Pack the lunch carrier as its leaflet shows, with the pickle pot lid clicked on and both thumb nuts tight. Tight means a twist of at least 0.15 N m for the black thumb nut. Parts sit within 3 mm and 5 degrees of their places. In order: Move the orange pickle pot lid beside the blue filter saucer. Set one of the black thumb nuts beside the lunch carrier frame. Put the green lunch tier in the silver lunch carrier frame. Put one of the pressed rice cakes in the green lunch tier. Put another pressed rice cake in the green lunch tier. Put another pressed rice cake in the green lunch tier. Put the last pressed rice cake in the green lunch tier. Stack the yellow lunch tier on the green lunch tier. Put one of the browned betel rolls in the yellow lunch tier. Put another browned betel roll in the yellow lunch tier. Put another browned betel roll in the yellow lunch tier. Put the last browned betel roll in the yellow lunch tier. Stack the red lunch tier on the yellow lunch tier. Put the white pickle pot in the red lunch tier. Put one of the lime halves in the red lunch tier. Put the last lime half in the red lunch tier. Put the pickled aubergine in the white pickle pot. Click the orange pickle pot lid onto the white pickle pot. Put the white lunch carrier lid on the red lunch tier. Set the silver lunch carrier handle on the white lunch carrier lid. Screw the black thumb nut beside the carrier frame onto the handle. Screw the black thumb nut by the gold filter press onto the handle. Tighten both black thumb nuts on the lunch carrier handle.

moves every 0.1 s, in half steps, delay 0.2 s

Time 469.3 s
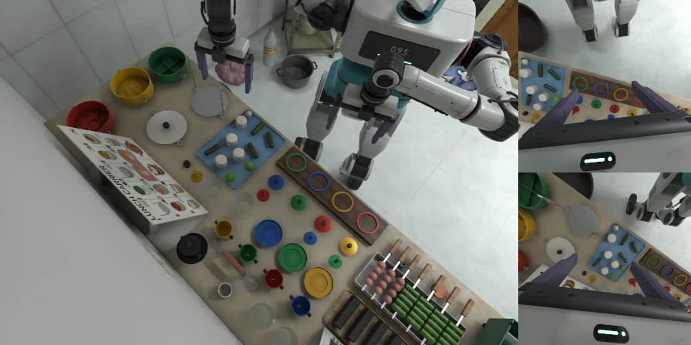C565 R482693413500600500594500466128e489637487 L575700375500600500594500467128e646648355

hold
B500500496
B500500484
B500500468
R498500504 B500500454
L497500502 B500500443
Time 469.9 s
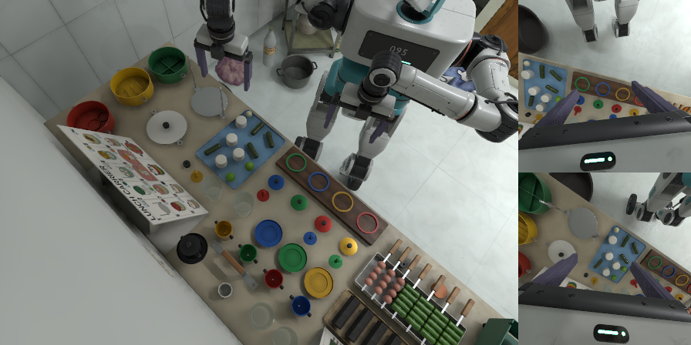C565 R480693420500600500592500462128e490636494 L571700377500600500592500462128e641648354

B500500435
B500500431
B500500431
R501500502 B500500435
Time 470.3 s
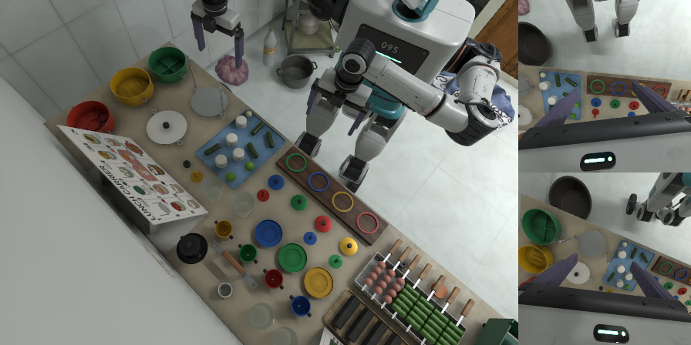C565 R475693448500600500583500445128e500637518 L556700388500600500583500445128e620648352

B500500442
B500500453
R501500497 L502500499 B500500466
B500500481
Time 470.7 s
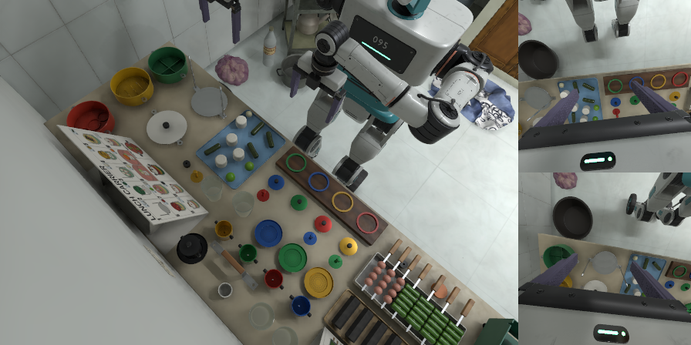C565 R475693474500600499572500431128e512637538 L544700400500600500572500431128e601648353

hold
R499500498 L501500497
R499500498
hold
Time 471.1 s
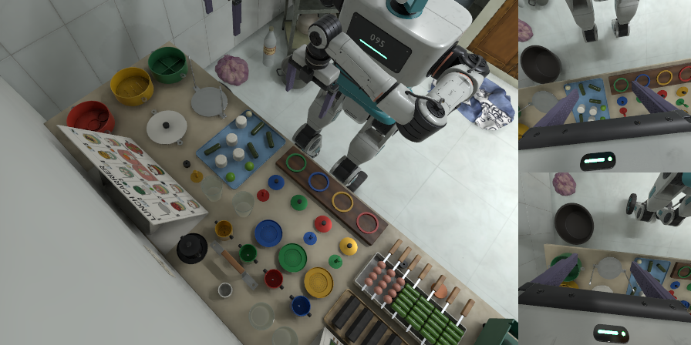C565 R476693478500600500570500428128e515637541 L543700403500600500570500428128e597648354

hold
hold
R500508500e500508500 L500508500e500508500
R500524500e500524500 L500524500e500524500
R500540500e500540500 L500540500e500538500
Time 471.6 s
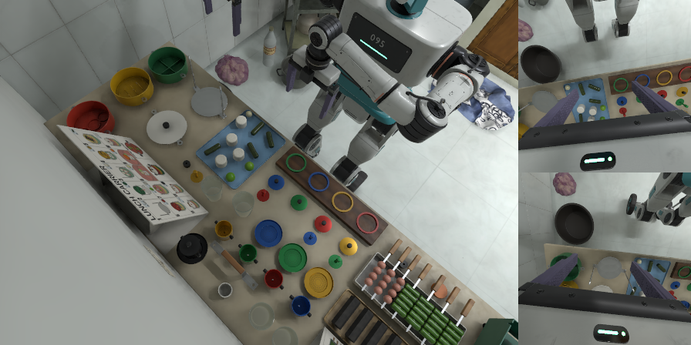C565 R476693478500600500570500428128e515637541 L543700402500600500570500428128e598648353

R500550500e498546501 L500550500e500546500
R500552500e498546501 L500550500e499546498
R500544500e498542501 L500544500e500542500
R500534500e500538500 L500536500e500538500
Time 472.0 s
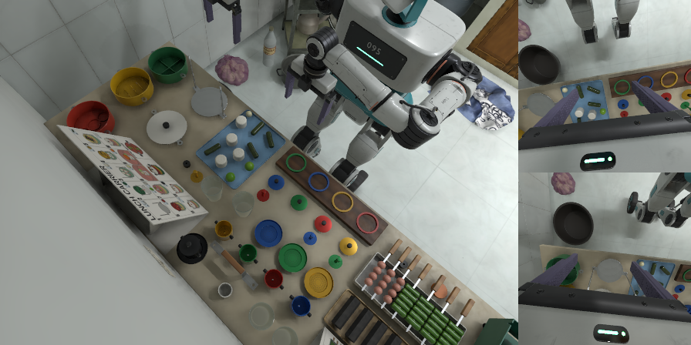C565 R476704478500600500570500428128e515647541 L543711403500600500570500428128e597658353

R500522500e503530498 L500522500e501530502
hold
hold
L500500500
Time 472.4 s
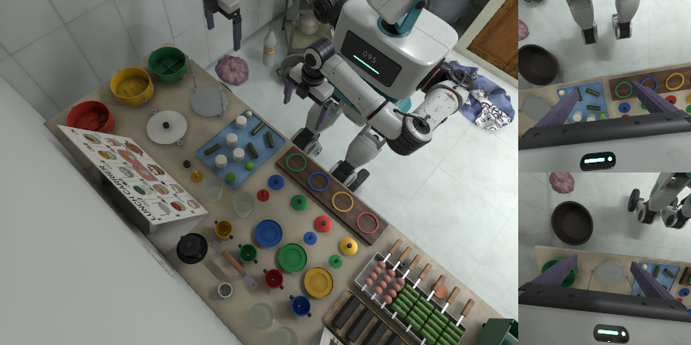C565 R476709478500600500570500428128e515653541 L543716402500600500570500428128e598664354

hold
hold
hold
hold
hold
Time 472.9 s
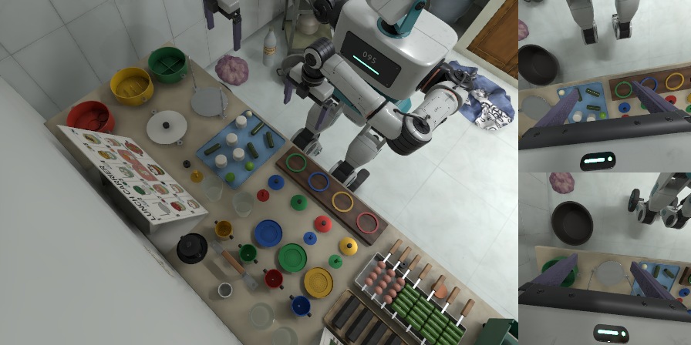C565 R476709478500600500570500428128e515653541 L543716402500600500570500428128e597664353

L517504479500492500500e527486480
L537508454500484500500e551480461
L553508434500478500500e567492449
L562510423500474500500
L566512418500474500500
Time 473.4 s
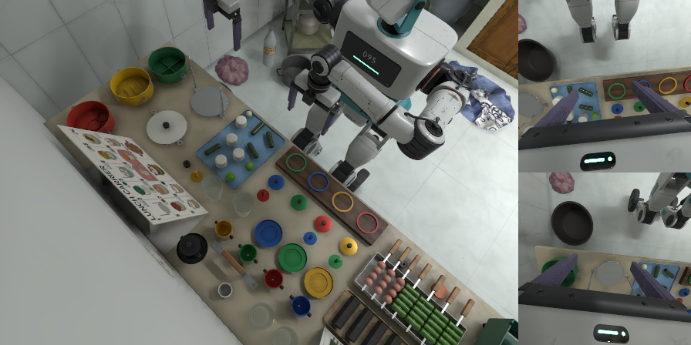C565 R476709478500600500570500428128e515653541 L550717394500600500577500436128e607662346

L568514417501474497500
L568514417501472497500
L566512418499472498460
L566512418499472498460
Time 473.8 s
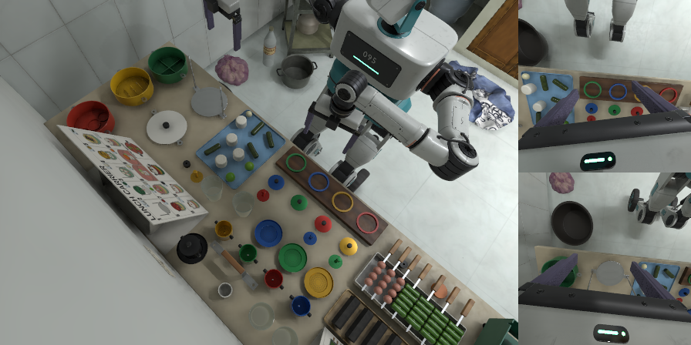C565 R476709478500600500570500428128e515653541 L565720375500600500589501454128e627666335

L568512417499472498460e595514481
L568514417499472498500e595514488
L566512418500472500460e592520494
L566514418499472498467e587520500
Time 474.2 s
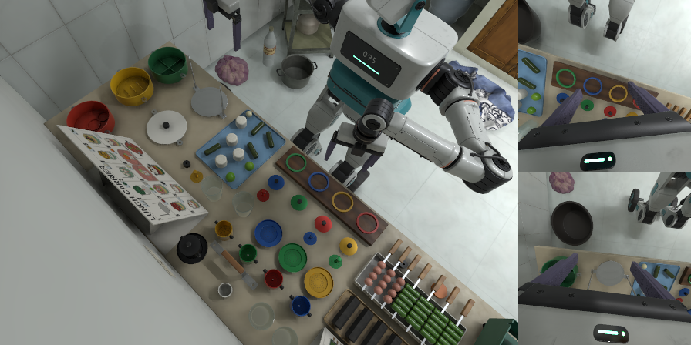C565 R476709478500600500570500428128e515653541 L579723357499600500597501474089e648670330

L565512417499472498500e583518505
L565512417499472498500e576518510
L568514417499472498500e571520513
L566514418499472498500e566516516
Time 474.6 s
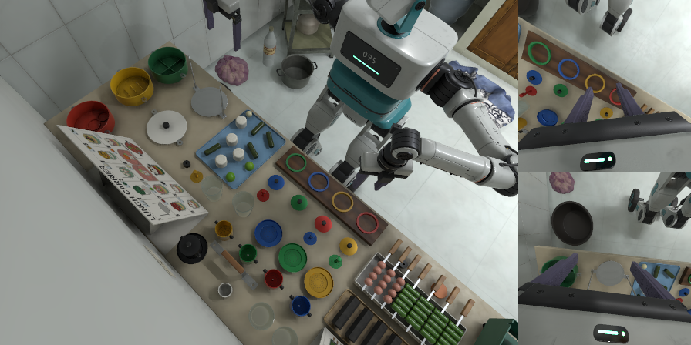C565 R476709478500600500570500428128e515653541 L594726339500600500600500496056e667674331

L566514418500474500500
L566514418500472500500
L565514417497472499500
L566514418497472499500
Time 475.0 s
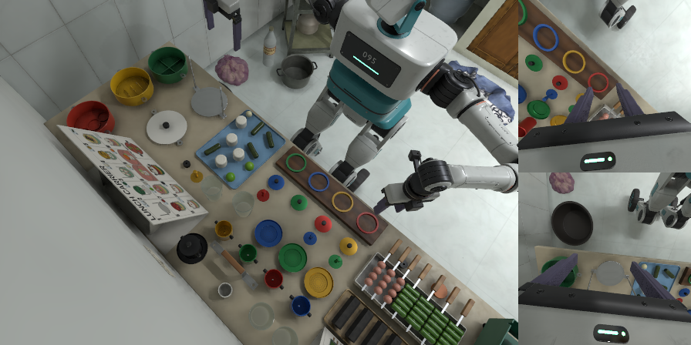C565 R476709478500600500570500428128e515653541 L609729320499600501599500517056e681678335

L566516418499472498500
L566516418499472498500
L566516418499472498500
L565516417497472499500
